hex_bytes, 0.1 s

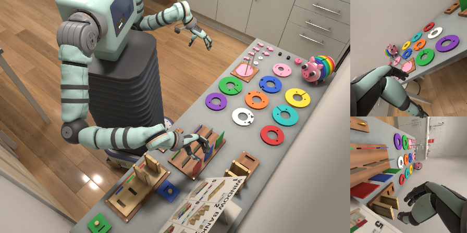R 70 829 410, 53 74 -42, 64 -2 77, 25, tips 12 20 105, 18 59 106, 3 58 105. L 99 884 1042, 0 100 0, -96 0 28, 81, tips 13 10 103, 18 -89 104, 3 -90 105. Base. Camera 1023, -2 82 57, 100 3 0

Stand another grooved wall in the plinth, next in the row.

7668C98B080F8007F3AE6800800800800800800800800800800800800800800800000800800800800800800800800800800800800
